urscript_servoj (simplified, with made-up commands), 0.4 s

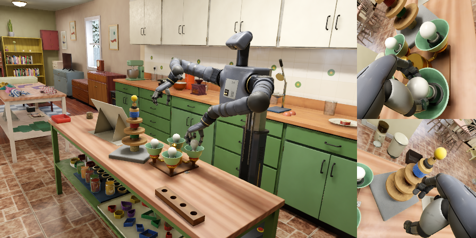R joints 111 53 -105 126 -116 77 -97, 497 -188 331, 0 0 -100, 99 -10 0, 55, tips 14 12 124, 24 82 125, 6 82 125, -10 40 66, -22 39 60. L joints 84 47 -115 130 33 -49 61, 405 88 147, 1 2 -100, -73 69 0, 39, tips 16 -18 124, 23 -72 125, 6 -73 125, -10 -43 56, -22 -42 51. Torso joints 743. Base. Camera 1110 1330 663, -42 -87 -26, -90 43 3
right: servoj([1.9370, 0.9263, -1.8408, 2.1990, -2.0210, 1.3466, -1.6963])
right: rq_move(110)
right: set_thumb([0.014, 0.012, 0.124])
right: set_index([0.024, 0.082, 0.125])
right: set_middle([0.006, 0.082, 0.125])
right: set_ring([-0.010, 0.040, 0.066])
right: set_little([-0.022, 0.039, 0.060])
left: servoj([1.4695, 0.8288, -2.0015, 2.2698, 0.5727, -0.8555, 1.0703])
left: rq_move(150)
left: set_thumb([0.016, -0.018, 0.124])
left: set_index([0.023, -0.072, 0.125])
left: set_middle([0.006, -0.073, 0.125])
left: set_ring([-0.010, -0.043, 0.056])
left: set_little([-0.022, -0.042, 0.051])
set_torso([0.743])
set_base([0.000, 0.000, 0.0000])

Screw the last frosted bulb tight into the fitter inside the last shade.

right: servoj([1.9362, 0.9275, -1.8412, 2.1978, -2.0213, 1.3451, -1.6981])
right: rq_move(109)
right: set_middle([0.006, 0.081, 0.125])
right: set_little([-0.021, 0.039, 0.060])
left: servoj([1.5992, 0.8141, -2.1322, 2.2022, 0.7620, -0.6059, 0.7563])
left: rq_move(192)
left: set_thumb([0.016, -0.031, 0.122])
left: set_index([0.023, -0.066, 0.124])
left: set_middle([0.006, -0.066, 0.123])
left: set_little([-0.021, -0.041, 0.051])
set_base([0.000, 0.000, 0.0001])
